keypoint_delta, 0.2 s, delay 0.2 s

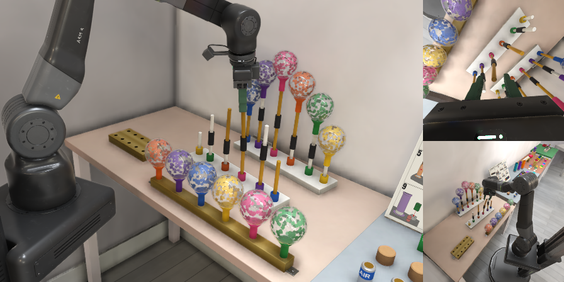R 102 375 1030, 10 98 15, 4 -16 99, 44. Base. Camera 661, 2 43 90, 100 -4 0

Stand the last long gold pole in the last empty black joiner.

R504521506498500498499501498 B500500500
